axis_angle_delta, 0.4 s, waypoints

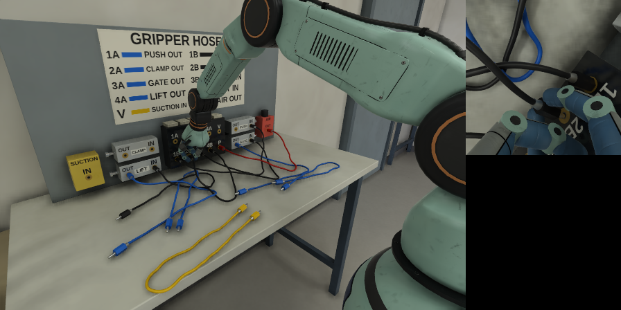R 712 -22 60, 40 1 -92, 92 1 40, 20, tips 0 28 100, 11 2 145, -14 -1 144. Base. Camera -42 385 413, 72 -58 -37, -63 -78 -1

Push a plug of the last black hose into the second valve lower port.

position: 0.3 -0.1 -0.2; gripper: 0.5; thumb: 0.0 0.0 0.1; index: -1.8 -0.4 -0.9; middle: 1.8 0.0 -0.9
base: 0.0 0.0 0.0
